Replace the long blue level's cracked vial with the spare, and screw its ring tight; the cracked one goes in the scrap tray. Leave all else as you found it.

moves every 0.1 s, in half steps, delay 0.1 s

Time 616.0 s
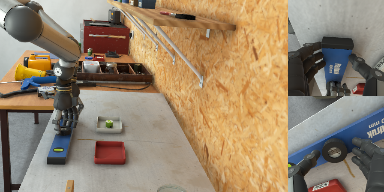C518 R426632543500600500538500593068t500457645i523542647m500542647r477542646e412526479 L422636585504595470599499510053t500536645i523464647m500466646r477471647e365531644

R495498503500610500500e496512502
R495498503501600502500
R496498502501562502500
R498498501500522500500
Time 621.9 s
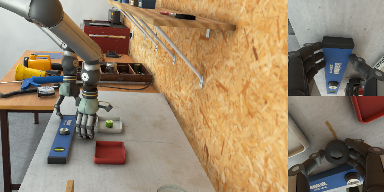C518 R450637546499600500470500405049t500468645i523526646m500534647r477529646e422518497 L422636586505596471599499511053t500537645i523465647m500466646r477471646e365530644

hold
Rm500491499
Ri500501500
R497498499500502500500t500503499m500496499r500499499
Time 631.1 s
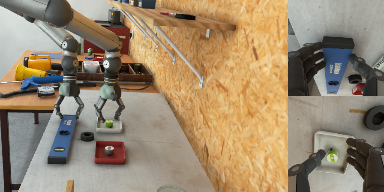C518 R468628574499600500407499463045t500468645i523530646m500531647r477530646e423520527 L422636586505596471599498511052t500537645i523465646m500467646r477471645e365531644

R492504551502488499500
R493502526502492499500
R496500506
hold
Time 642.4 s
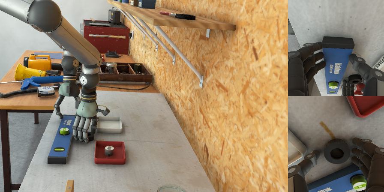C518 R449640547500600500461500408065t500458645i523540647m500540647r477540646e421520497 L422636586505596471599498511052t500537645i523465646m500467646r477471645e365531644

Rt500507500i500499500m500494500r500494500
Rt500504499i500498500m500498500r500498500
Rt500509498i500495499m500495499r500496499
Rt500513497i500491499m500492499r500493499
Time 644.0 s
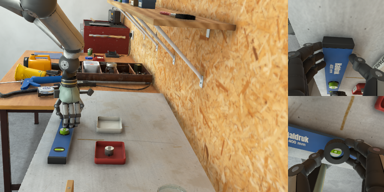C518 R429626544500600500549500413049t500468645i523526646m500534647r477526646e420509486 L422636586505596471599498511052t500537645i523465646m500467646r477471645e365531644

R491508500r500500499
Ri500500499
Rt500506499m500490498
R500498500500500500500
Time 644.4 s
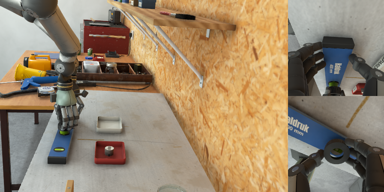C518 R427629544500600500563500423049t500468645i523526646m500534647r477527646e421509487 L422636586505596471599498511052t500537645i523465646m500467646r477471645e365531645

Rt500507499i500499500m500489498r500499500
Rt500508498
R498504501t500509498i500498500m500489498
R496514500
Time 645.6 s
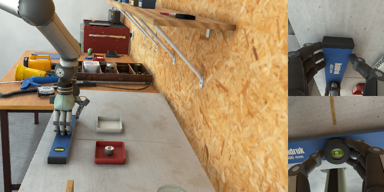C518 R427633543499600500484500401049t500468645i523527647m500535647r477527646e419516485 L422636586505596471599498511052t500537645i523465646m500467646r477471645e365531645

R498498501500612500500
R496498502501612502500t500504499m500492499r500500501
R496500502503614501500m500489498
R496498502502614499500t500506499i500499500r500499500
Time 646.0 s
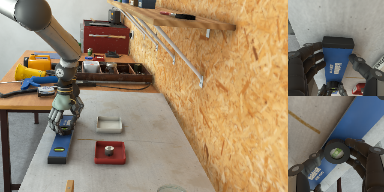C518 R427633543499600500422499437049t500468645i523527646m500535647r477527646e417518484 L422636586505596471599498511052t500537645i523465646m500467646r477471645e365531645

R496498502500612500500e494514496
R496498502501610502500t500507499
R496498502501612502500i500499500
R496498500500614500500m500491499
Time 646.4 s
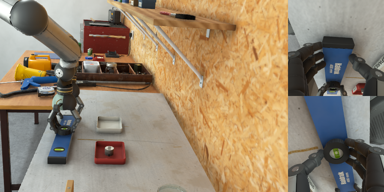C518 R427633543500600500401500516049t500467645i523526646m500533646r477526646e415522482 L422636586505596471599498511052t500537645i523465646m500467646r477471645e365531645

R496498500500614500500e494512496
R494498501501612502500
R494498501501612502500
R494498501500614500500
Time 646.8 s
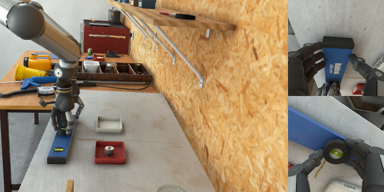C518 R426633543500600500446500584049t500467645i523526646m500533647r477526646e413524480 L422636586505596471599498511052t500537645i523465646m500467646r477471645e365531645

R494498501500612500500m500492499e495510498
R494498501501610502500t500507499
R494496501501610502500
R493496499500612500500i500501501
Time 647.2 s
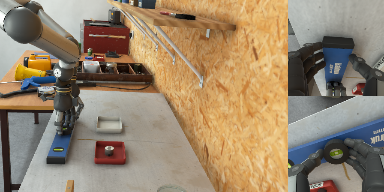C518 R426633543500600500525500597049t500467645i523526646m500533647r477526646e412527479 L422636586505596471599498511052t500537645i523465646m500467646r477471645e365531644

R494498501500614500500
R494498501501610502500t500505499m500492499e496510500
R494496501501586502500m500493499
R494496501500544500500t500504499r500501500
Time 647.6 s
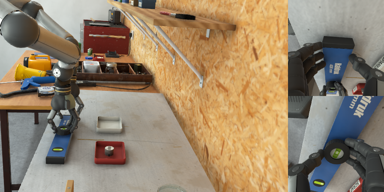C518 R425633543500600500590500543049t500468645i523527647m500534647r477527646e410530478 L422636586505596471599498510052t500537645i523466646m500467646r477471645e365531645

hold
Rt500503499
Rr500499500
Rt500502500m500496499r500499500
R496498502500494500500t500500501m500499500r500499500
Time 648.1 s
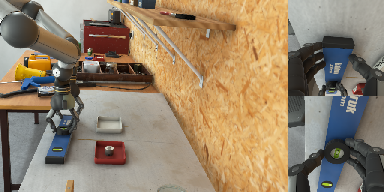C518 R425633543500600500593500538050t500468645i523527647m500535647r477528646e410530478 L422636586504596471599498510052t500537645i523466646m500467646r477471645e365531644

R496498502500492500500t500499500i500501500m500501500r500501500
R498498501500492500500
R498498501500488500500t500499500i500502500m500501500r500502500
R498498501500482500500t500498500i500502500m500501500r500502500
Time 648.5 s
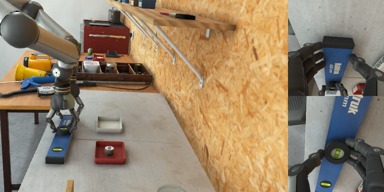C518 R425633543500600500591500542052t500467645i523528647m500537647r477529646e410530478 L422636586505596471599498510052t500537645i523466646m500467646r477471645e365531644

R498498501500458500500t500495500i500506500m500505500r500506500
R500498500499424498500t500492500i500511500m500508499r500511500
R502498499499402498500t500491499i500512500m500508499r500511500
R502498499499394498500m500504499
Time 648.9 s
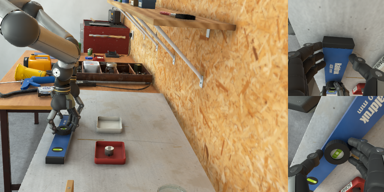C518 R425633543500600500565500576063t500462645i523536647m500542647r477536646e410530478 L422636586505596471599498510052t500537645i523466646m500467646r477471645e365531644

R502498499499392498500t500496500m500500499e511482504
R502498499499390498500t500498500m500498500
R503498501499390498500m500497500
R501500502500390500500
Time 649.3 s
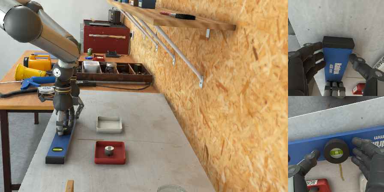C518 R426633543501600500491500600069t500457645i523542647m500544646r477541646e412526479 L422636586504596471599498510052t500537645i523466646m500467646r477471645e365531644

R501498502500392500500m500499500
R501498502499392498500
R501498502499392498500e513484513
R499498503499392498500
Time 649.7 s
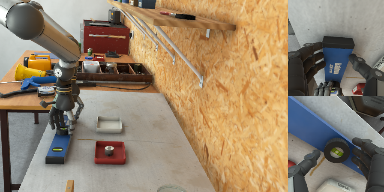C518 R426633543500600500415500553068t500457645i523542647m500542646r477541646e414523481 L422636586504596471599498510052t500537645i523466646m500467646r477471645e365531644

R500498504499392498500
R499498503499390498500
R499498503500392500500
R499498503500394500500e512484514
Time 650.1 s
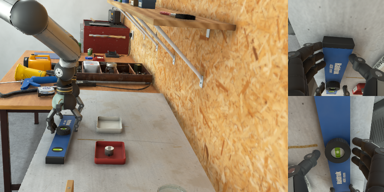C518 R427633543500600500403500476068t500457645i523542647m500542646r477541646e416521482 L422636586504596471599498510052t500537645i523466646m500467646r477471645e365531644

R499500503499390498500
R499498503499392498500
R496498502499390498500
R498498501500392500500
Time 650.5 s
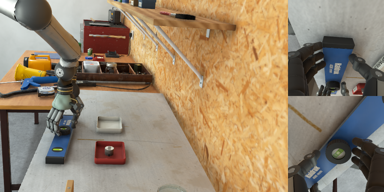C518 R427633544500600500451500413068t500457645i523542647m500542646r477541646e418517485 L422636586504596471599498510052t500537645i523466646m500467646r477471645e365531644

R497500499500392500500e510484515
R498498501499392498500
R496498500499390498500
R497498499500390500500
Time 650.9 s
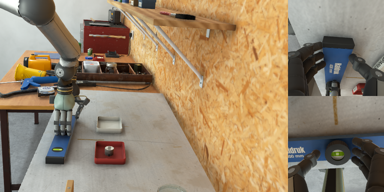C518 R426633544500600500520500402068t500457645i523542647m500542646r477542646e419515486 L422636586504596471599499510052t500537645i523466646m500467646r477471645e365530644

R499498498500416500500
R500498500500460500500
R498498501
hold
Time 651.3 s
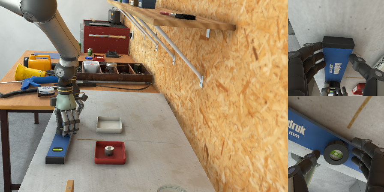C518 R427633544499600500564500423068t500457645i523542647m500542646r477541646e420512488 L422636586504596471599498510052t500537645i523466646m500467646r477471645e365531644

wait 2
Rt500502500i500498500m500498500r500498500
Rt500505500i500495500m500495500r500495500
Rt500509500i500491500m500491500r500491500
Rt500511500i500489500m500489500r500489500
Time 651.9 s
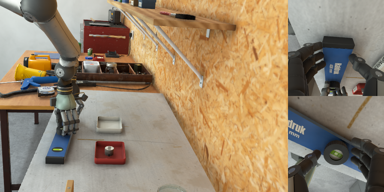C518 R426633543499600500563500423063t500459645i523539647m500539646r477539646e420512488 L422636586504596471599498510052t500537645i523466646m500467646r477471645e365531644

Rt500502500i500499500m500499500r500499500
Rt500507499i500497500m500497500r500497500
Rt500511498i500496499m500495499r500496499
Rt500513497i500493499m500493499r500494499
R498500501500508500500i500495499
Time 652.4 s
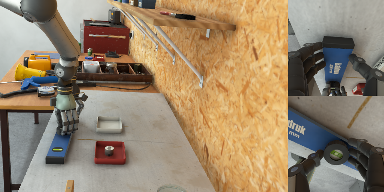C518 R426633544499600500563500423050t500467645i523532647m500534646r477532646e420512488 L422636586504596471599498510052t500537645i523466646m500467646r477471645e365531644

R497500499500546500500t500513497i500495499m500490498r500494499e500502500
R495498498500588500500m500489499r500494500
R496498500500608500500i500497500
R496498500500610500500m500488498
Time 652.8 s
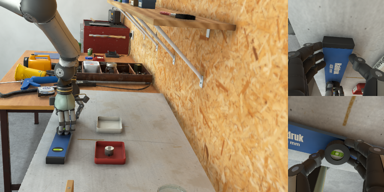C518 R426633544500600500534500406048t500469644i523526645m500534646r477529646e420513487 L422636586504596471599499510052t500537645i523466646m500467646r477471645e365531644

R496498500501612502500t500510498m500488498r500495499
R496500502503612501500t500509498i500501500m500489498r500496499
R495500503503612501500t500508499m500491499
R496498504501612502500t500507499r500497499e495514498
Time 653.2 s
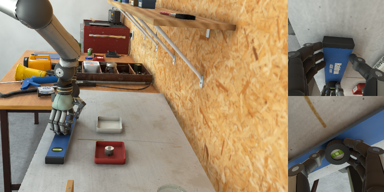C518 R426633543500600500454500411048t500469644i523525646m500535647r477529646e418517484 L422636586505596471599498510052t500537645i523466646m500467646r477471645e365531645

R497498504501612502500m500490499
R496500504502610499500
R496498504502612499500
R498498505503612501500r500497500
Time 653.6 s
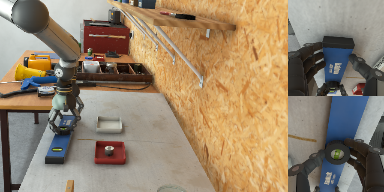C518 R426633542500600500403500475049t500469645i523526646m500535647r477529646e416520482 L422636586504596471599498510052t500537645i523466646m500467646r477471645e365531644

R498500505503612501500e495512498
R498498505501612502500
R498498505500612500500
R498500505502612499500
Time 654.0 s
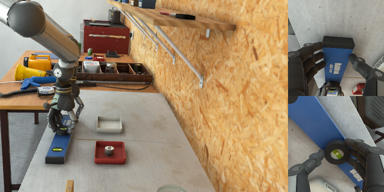C518 R426633542500600500416500555049t500468645i523526646m500534647r477529646e414523480 L422636586505596471599498510052t500537645i523466646m500467646r477471645e365531644

R498500505502612499500t500507499i500501501m500491499
R497500504503614501500r500498500e495510498
R497500504501610502500t500507499
R497500504500612500500
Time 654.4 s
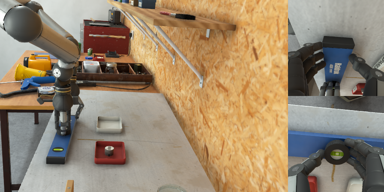C518 R425633542500600500484500599049t500468645i523527646m500534647r477528646e412526479 L422636586505596471599498511052t500537645i523466646m500467646r477471645e365531644

R497500504500614500500
R498500501500612500500t500506499m500493499
R498500501501610502500i500501500
R496500500500602500500t500505499r500499499e495508498
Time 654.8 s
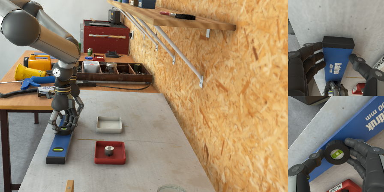C518 R425633543500600500564500577049t500468645i523527646m500534647r477529647e410530479 L422636586505596471599498511052t500537645i523466646m500467646r477471645e365531644

R497500499500566500500m500492499
R496500497500524500500
Rt500506499i500499500m500491499r500497500
Rm500490499
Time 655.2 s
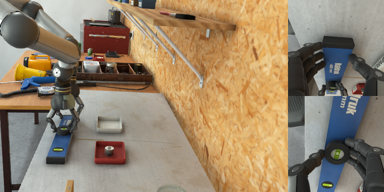C518 R425633543500600500593500538049t500468645i523528647m500535647r477529646e410531478 L422636586505595471599498511052t500537645i523466646m500467646r477471645e365531644

Rt500505499m500492499
R496500497500496500500t500501500i500501500m500497500r500499500
R496500497500492500500t500499500m500501500r500501500
R496500497500492500500i500502500
R497500499500490500500t500499500i500502500m500501500r500501500
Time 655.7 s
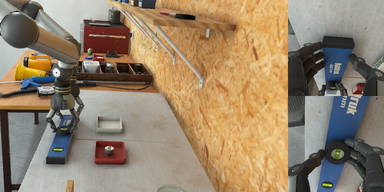C518 R425633543500600500592500539051t500468645i523527647m500536647r477530647e409531478 L422636586505596471599498511052t500537645i523466646m500467646r477471645e365531644

R498500501500484500500t500498500i500502500r500502500
R498498501500474500500t500496500i500504500m500502500r500504500
R498498501499442498500t500493500i500509500m500506500r500507500
R500498500499410498500t500490500i500512500m500510499r500510500
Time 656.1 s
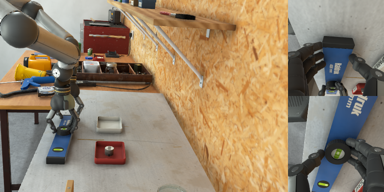C518 R425633543500600500584500555055t500466645i523531647m500539647r477533647e410530478 L422636586505596471599498511052t500537645i523466646m500467646r477471645e365531644

R502498499499394498500m500507499
R502498499499392498500m500502500
R501498502500392500500m500498500e513484509
R501498502500390500500m500497500
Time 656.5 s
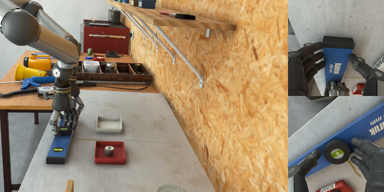C518 R425633542500600500521500598071t500458645i523541647m500546647r477541647e411527479 L422636586505596471599498511052t500537645i523466646m500467646r477471645e365531644

R501498502499392498500m500497500
R499498503499392498500
R501498502499392498500
R501500502499390498500e512484510
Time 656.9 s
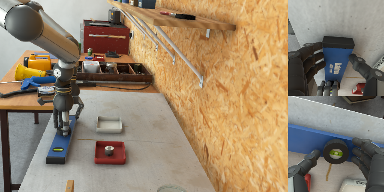C518 R426633543500600500444500583068t500457645i523542647m500543647r477541647e413525480 L422636586505596471599498511052t500537645i523466646m500467646r477471645e365531644

R499498503499390498500
R499498503500392500500
R499498503500390500500
R499498503499390498500
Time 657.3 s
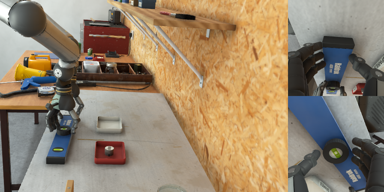C518 R426633543500600501401499516068t500457645i523542647m500543647r477541647e415522481 L422636586505596471599498511052t500537645i523466646m500467646r477471645e365531644

R497498504499392498500e512484514
R497498504499392498500
R499498503499392498500
R496500500500392500500
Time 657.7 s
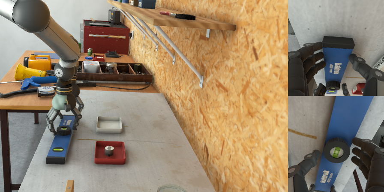C518 R426633544500600500415500447068t500457645i523542647m500543647r477541647e417519483 L422636586505596471599498511052t500537645i523466646m500467646r477471645e365531644

R496498500500392500500
R498498501499394498500e512482514
R498498501499394498500
R498498501500392500500
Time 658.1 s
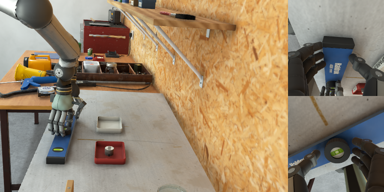C518 R426633543500600500480500402068t500457645i523542647m500543647r477541647e419516485 L422636586505596471599498511052t500537645i523466646m500467646r477471645e365531644

R497498499500392500500
R497498499499400498500
R497498499499438498500
R498500501500476500500
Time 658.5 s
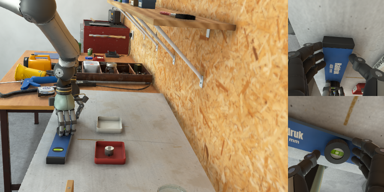C518 R426633543500600499560500420068t500457645i523542647m500543647r477541647e420513488 L422636586505596471599498511052t500537645i523466646m500467646r477471645e365531644

hold
hold
R497498499t500502500i500498500m500498500r500498500
Rt500505500i500495500m500495500r500495500
R498498501t500509500i500491500m500492500r500491500
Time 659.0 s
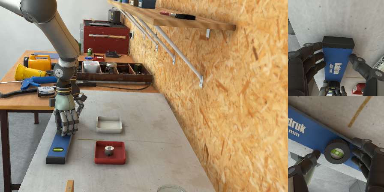C518 R426633543500600500564500423067t500457645i523541647m500542647r477541647e420513488 L422636586505596471599498511052t500537645i523466646m500467646r477471645e365531644

Rt500511500i500489500m500490500r500489500
Rt500505500i500495500m500495500r500495500
Rt500505500i500495500m500500499r500495500
Ri500499500m500498500r500499500
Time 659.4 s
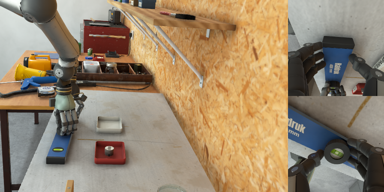C518 R426633543500600500563500423052t500466645i523531647m500536647r477531647e420513488 L422636586505596471599498511052t500537645i523466646m500467646r477471645e365531644

Rt500507498i500497499m500495499r500497499
Rt500511497i500495499m500492499r500495499
Rt500511497m500491499
R498498501500508500500t500512497i500495499m500489498r500494499
R500498500500546500500m500488498
R500498500500588500500t500511498e496510497
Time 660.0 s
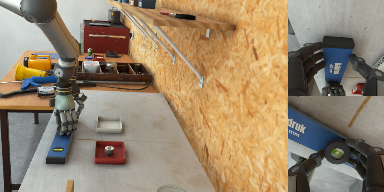C518 R426633543500600499558500419049t500469644i523527646m500536647r477527646e420513487 L422636586505596471599499511052t500537645i523466646m500467646r477471645e365531644

R500496500500608500500i500497500m500489499r500497500
R500498500501612502500t500510498m500490499
R498498501501610502500i500498500
R498498501500610500500t500509499
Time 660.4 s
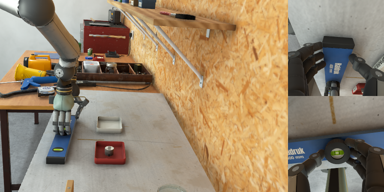C518 R426633543499600500483500401049t500469645i523527646m500535647r477527646e418517485 L422636586505596471599499511052t500537645i523466646m500467646r477471645e365531644

R498498501500614500500t500508499i500499500m500491499r500498500 Lt500487498i500509498m500509498r500506499
R498498501500614500500t500507499e494510492 Lt500491499i500506499m500506499r500503500
R498498501500610500500m500493499 Lt500495500i500504500m500503500r500500501
R498498501500612500500t500506499r500499499
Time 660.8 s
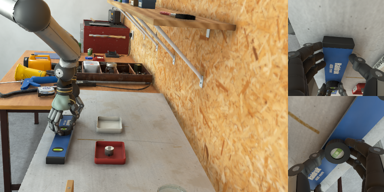C518 R426633543500600500416500446049t500468645i523527646m500535647r477527647e416520483 L422636586504596471599499511053t500537645i523465646m500466646r477471645e365531644

R496498502503612501500i500499500m500494499
R496498500503610501500t500505499i500500499
R496498500501612502500m500493499e495512498
R496498502500612500500
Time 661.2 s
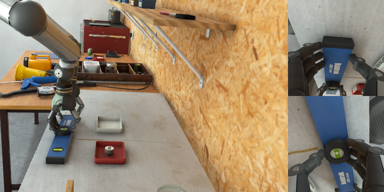C518 R426633543500600501401500516050t500468645i523527646m500535647r477527646e414522481 L422636586504596471599499511054t500537645i523465646m500466647r477471646e365531644

R496498502500612500500t500508498i500499500m500492499
R496498502501612502500t500509498
R496498502501612502500i500498500r500498500
R495498503501610502500e495510498
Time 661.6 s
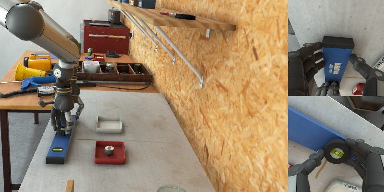C518 R426633542500600500455500589049t500468645i523527646m500535647r477527646e412526479 L422636586504596471599499511054t500537645i523465647m500466647r477471646e365531644

R495498503500612500500
R495498503500612500500r500499500
R495498503501612502500
R495498503503612501500t500508498
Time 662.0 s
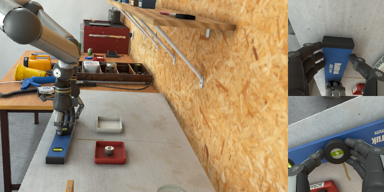C518 R425633542500600499526500597049t500468645i523527646m500535647r477527646e411528479 L422636586504596471599499511054t500537645i523465647m500466647r477471646e365531644

R495498503500612500500i500499500e496510500
R495498503500604500500
R496498502500566500500t500507499
hold
